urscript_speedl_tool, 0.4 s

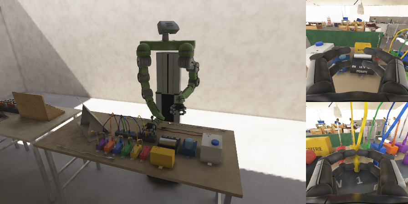R -84 747 1193, -49 1 -87, -87 1 49, 0, tips 19 -8 129, 18 7 130, -18 11 130, -18 -13 130. L 176 610 1254, -24 7 -97, -97 1 24, 26, tips 18 21 131, 18 -21 131, -18 -21 131, -18 21 131. Base. Camera 827, -1 38 93, 100 3 0

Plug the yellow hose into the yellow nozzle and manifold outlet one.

speedl(in_tool([-0.012, 0.000, 0.001, 0.00, 0.00, 0.00]), a=5) # right
rq_move(255) # right
set_thumb([0.000, 0.000, 0.000]) # right
set_index([0.000, 0.000, 0.000]) # right
set_middle([0.000, 0.000, 0.000]) # right
set_ring([0.000, 0.000, 0.000]) # right
speedl(in_tool([0.000, 0.000, -0.001, 0.00, 0.00, 0.00]), a=5) # left
rq_move(202) # left
set_thumb([0.000, 0.000, 0.000]) # left
set_index([0.000, 0.000, 0.000]) # left
set_middle([0.000, 0.000, 0.000]) # left
set_ring([0.000, 0.000, 0.000]) # left
set_base([0.000, 0.000, 0.000])
